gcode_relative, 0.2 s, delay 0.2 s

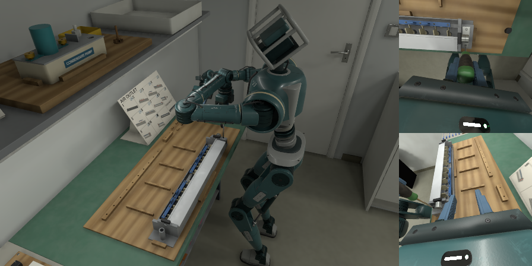R 439 -19 1016, 0 87 -50, 100 0 0, 44. L 267 39 1041, 0 1 -100, -18 -98 -1, 29. Base. Camera -116 1262 1828, 32 -75 -58, -93 -37 -3

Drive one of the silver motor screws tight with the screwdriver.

T2 G91 G1 X-0.5 Y-0.2 Z3.0 A-0.1 B-0.1 C-4.5 S0.0
